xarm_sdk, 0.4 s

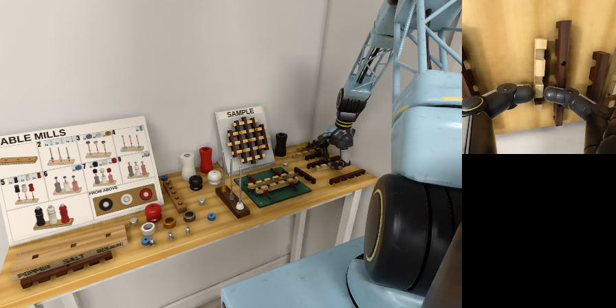R 674 -429 17, 15 -1 -99, 99 -3 15, 12, tips 0 -19 158, 30 124 157, 0 17 160, -30 122 159. Base. Camera -73 313 547, 83 -34 -44, -38 -93 -1
arm.set_servo_cartesian([673.7, -429.0, 17.2, 171.2, 0.1, 88.3])
arm.set_gripper_position(68)
arm.move_thumb(0.0, -18.6, 158.2)
arm.move_index(30.3, 124.5, 157.1)
arm.move_middle(0.0, 16.8, 159.8)
arm.move_ring(-30.3, 122.5, 159.0)
base.move(0.0, 0.0, 0.0)

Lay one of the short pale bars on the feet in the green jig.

arm.set_servo_cartesian([673.4, -429.0, 17.5, 171.2, 0.2, 88.3])
arm.set_gripper_position(18)
arm.move_thumb(0.0, -13.5, 158.2)
arm.move_index(30.3, 124.5, 157.0)
arm.move_middle(0.0, 11.8, 159.8)
arm.move_ring(-30.3, 124.5, 157.0)
